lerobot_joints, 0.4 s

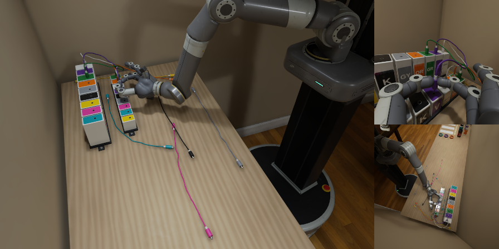R joints 25 71 -6 93 48 -82 109, 691 -474 100, 63 -77 -8, -77 -64 4, 5, tips 0 -17 157, 30 94 176, 0 11 159, -30 94 176. Torso joints 834. Base. Camera 929 532 813, -35 -62 -70, -87 50 0
{"j1.pos": 25.1, "j2.pos": 71.3, "j3.pos": -5.6, "j4.pos": 93.0, "j5.pos": 48.4, "j6.pos": -81.9, "j7.pos": 109.3, "grip.pos": 3, "thumb_x.pos": 0.0, "thumb_y.pos": -17.5, "thumb_z.pos": 157.3, "index_x.pos": 30.3, "index_y.pos": 93.9, "index_z.pos": 176.0, "middle_x.pos": 0.0, "middle_y.pos": 10.5, "middle_z.pos": 159.1, "ring_x.pos": -30.3, "ring_y.pos": 94.0, "ring_z.pos": 176.0, "t1.pos": 834.1, "forward.pos": 0.0, "left.pos": 0.0, "turn_left.pos": 0.0}

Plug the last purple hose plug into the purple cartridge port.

{"j1.pos": 25.2, "j2.pos": 72.7, "j3.pos": -5.5, "j4.pos": 91.9, "j5.pos": 48.5, "j6.pos": -82.2, "j7.pos": 109.6, "grip.pos": 0, "thumb_x.pos": 0.0, "thumb_y.pos": 3.5, "thumb_z.pos": 143.1, "index_x.pos": 30.3, "index_y.pos": 94.0, "index_z.pos": 175.9, "middle_x.pos": 0.0, "middle_y.pos": -22.5, "middle_z.pos": 133.9, "ring_x.pos": -30.3, "ring_y.pos": 94.0, "ring_z.pos": 175.9, "t1.pos": 834.1, "forward.pos": 0.1, "left.pos": 0.0, "turn_left.pos": 0.0}
